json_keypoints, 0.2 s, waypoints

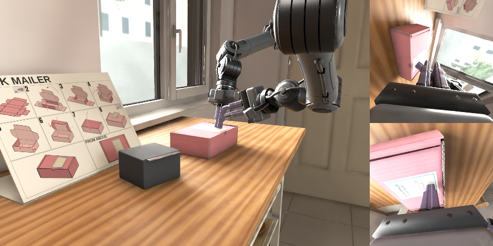R 357 0 826, 2 37 -93, -100 4 0, 0. L 284 94 895, 91 -27 -30, 31 -1 95, 12. Base. Camera -38 922 1034, 49 -85 -20, -87 -50 0
{"right": {"points": [354.5, -45.1, 937.0, 366.5, -0.5, 825.8, 346.5, 0.3, 825.8]}, "left": {"points": [173.8, 126.7, 930.2, 288.5, 93.6, 909.9, 278.6, 93.8, 879.2]}, "base": [0.0, 0.0, 0.000]}

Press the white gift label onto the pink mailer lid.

{"right": {"points": [340.4, -78.6, 964.3, 381.5, -35.6, 855.8, 322.0, -28.5, 852.7]}, "left": {"points": [173.7, 126.1, 931.1, 292.6, 93.0, 924.1, 274.2, 93.4, 866.8]}, "base": [-0.1, 0.0, 0.000]}
